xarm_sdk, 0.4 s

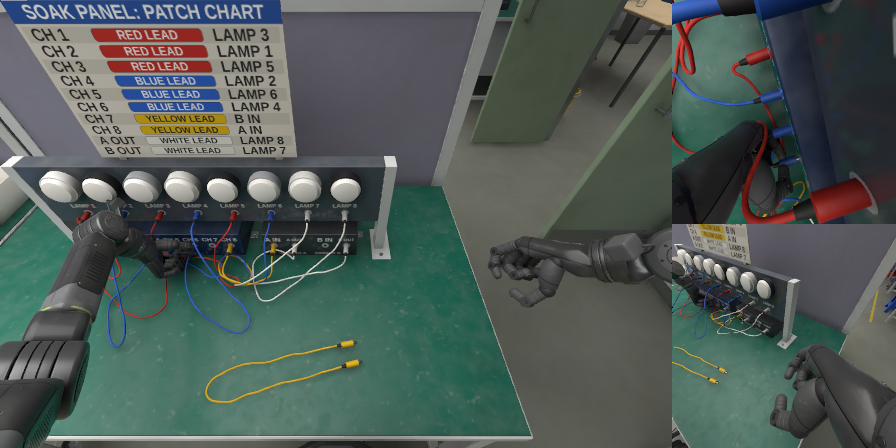R 347 -280 1028, -20 46 -86, 95 31 -6, 13, tips 17 27 106, 17 67 108, 6 44 74, -10 40 66, -21 39 59. L 565 371 839, 41 -79 -45, 8 -47 88, 0, tips 16 -36 106, 18 -57 108, 7 -46 63, -10 -43 55, -22 -42 51. Base. Head 0 47. Camera 68 -1 1485, 68 0 -73, 0 -100 0
right.set_servo_cartesian([346.8, -279.9, 1028.4, -176.3, -30.1, 106.0])
right.set_gripper_position(115)
right.move_thumb(17.4, 27.3, 106.1)
right.move_index(17.4, 66.8, 107.9)
right.move_middle(6.4, 43.8, 73.8)
right.move_ring(-9.7, 40.4, 65.7)
right.move_little(-21.0, 39.3, 59.2)
left.set_servo_cartesian([565.3, 371.1, 839.1, 117.3, -7.3, 23.3])
left.set_gripper_position(0)
left.move_thumb(15.6, -36.2, 106.1)
left.move_index(18.4, -56.6, 108.2)
left.move_middle(6.6, -45.7, 62.6)
left.move_ring(-10.3, -43.4, 55.2)
left.move_little(-21.9, -42.4, 50.6)
base.move(0.0, 0.0, 0.0)
head.move(0.0, 47.0)

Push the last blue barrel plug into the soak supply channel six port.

right.set_servo_cartesian([347.0, -279.7, 1028.3, -176.2, -30.1, 106.0])
right.set_gripper_position(114)
right.move_index(17.1, 67.3, 107.9)
right.move_middle(6.4, 43.8, 73.2)
right.move_ring(-9.8, 40.4, 65.2)
right.move_little(-21.4, 39.3, 58.6)
left.set_servo_cartesian([577.8, 371.2, 844.0, 117.5, -8.0, 22.8])
left.move_thumb(20.5, -55.9, 93.2)
left.move_index(23.5, -36.5, 94.1)
left.move_middle(6.6, -45.6, 62.7)
left.move_ring(-10.7, -43.7, 55.1)
left.move_little(-21.6, -42.1, 50.2)
base.move(0.1, 0.3, 0.0)
